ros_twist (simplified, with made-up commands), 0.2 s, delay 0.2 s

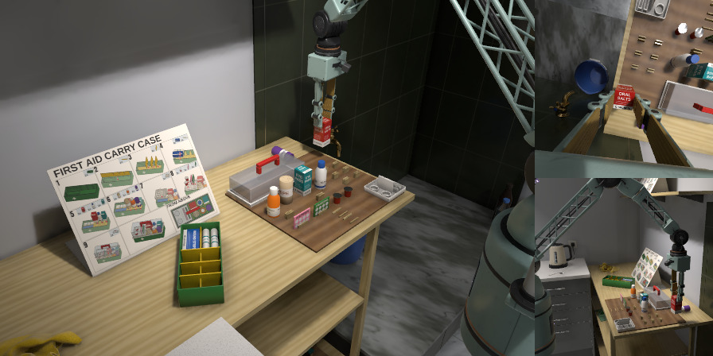R 848 -174 170, 1 0 -100, -9 100 0, 45. Camera -123 1015 847, 62 -58 -52, -69 -73 0

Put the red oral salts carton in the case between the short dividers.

twist: {linear: {x: -0.072, y: 0.246, z: 0.060}, angular: {x: 0.03, y: 0.00, z: 0.30}}
gripper: {position: 0.041}
